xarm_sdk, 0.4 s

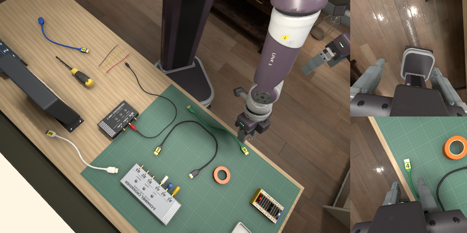R 551 -64 85, 36 8 -93, 23 -97 0, 36. L 433 185 226, 0 0 -100, 0 -100 0, 94. Base. Camera 577 -395 659, -27 20 -94, 33 94 10
right.set_servo_cartesian([551.4, -64.1, 85.3, 179.9, -21.7, 13.3])
right.set_gripper_position(328)
left.set_servo_cartesian([433.0, 185.0, 225.6, -180.0, 0.0, 0.0])
left.set_gripper_position(850)
base.move(0.0, 0.0, 0.0)

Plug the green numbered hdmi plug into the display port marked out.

right.set_servo_cartesian([581.2, -56.5, 47.4, 180.0, -24.5, 14.8])
left.set_servo_cartesian([433.1, 185.0, 225.5, -180.0, 0.1, 0.0])
